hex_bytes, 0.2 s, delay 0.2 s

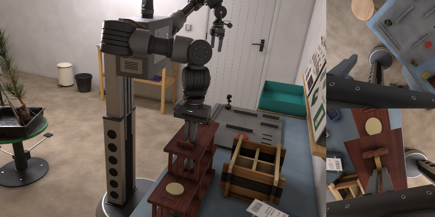R 110 449 791, 0 100 0, -91 0 40, 9. L 337 307 1662, 0 100 0, 18 0 -98, 110. Base. Camera 732, 2 40 92, 100 -4 0

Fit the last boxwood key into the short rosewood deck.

8057F8800800800800FFF800800800800800800000800800800
